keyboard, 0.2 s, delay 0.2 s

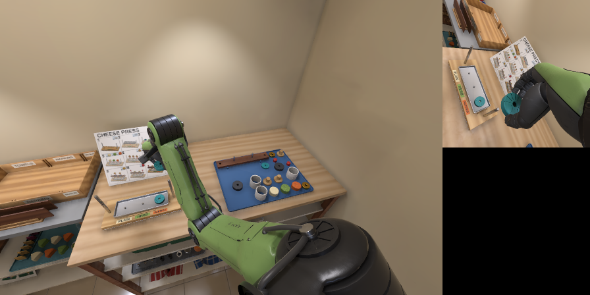R -219 436 412, 6 99 9, -79 -1 61, 42, tips 15 17 124, 24 75 125, 6 75 125, -10 42 56. Base. Head -38 41. Camera 1644, 0 66 75, 100 0 0

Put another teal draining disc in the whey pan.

> a24 r18 s9 i1 q5 x15
